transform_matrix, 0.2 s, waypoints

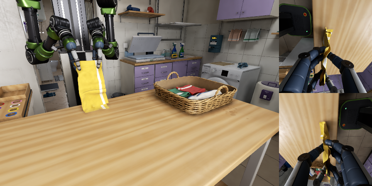R 380 -72 1115, 14 19 -97, -99 0 -15, 0, tips 0 -5 147, 12 7 148, -12 6 148. L 380 30 1116, 15 -16 -98, 99 0 15, 0, tips 0 6 147, 12 -6 148, -12 -5 147. Base. Camera 1187 -195 1263, -79 49 -36, 53 85 0
right matrix: 0.028 -0.989 0.145 0.380 -0.982 0.000 0.191 -0.072 -0.189 -0.148 -0.971 1.115; gripper: 0.000; thumb: 0.000 -0.005 0.147; index: 0.012 0.007 0.148; middle: -0.012 0.006 0.148
left matrix: 0.022 0.989 0.146 0.380 0.988 0.001 -0.156 0.030 -0.155 0.148 -0.977 1.116; gripper: 0.000; thumb: 0.000 0.006 0.147; index: 0.012 -0.006 0.148; middle: -0.012 -0.005 0.147
base: 0.000 0.000 0.000

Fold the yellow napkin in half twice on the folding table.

right matrix: 0.014 -0.997 0.075 0.393 -0.982 0.000 0.189 -0.073 -0.189 -0.076 -0.979 1.146; thumb: 0.000 0.014 0.136; index: 0.012 -0.009 0.140; middle: -0.012 -0.009 0.141
left matrix: 0.012 0.997 0.079 0.393 0.988 0.001 -0.154 0.030 -0.154 0.080 -0.985 1.147; thumb: 0.000 -0.013 0.137; index: 0.012 0.011 0.140; middle: -0.012 0.009 0.141
